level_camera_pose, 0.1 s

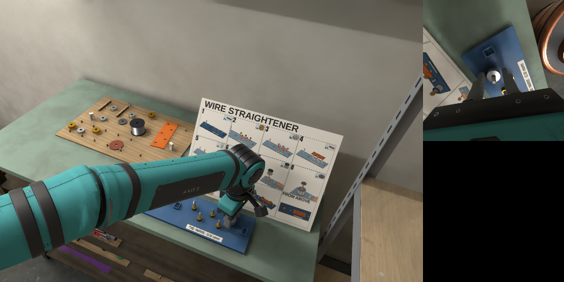R 108 726 479, 0 100 0, -61 0 -80, 36. Camera 763, 4 67 74, 100 -7 0
R527682370500600500439500420036

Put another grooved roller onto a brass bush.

R527680370500600500439500420041
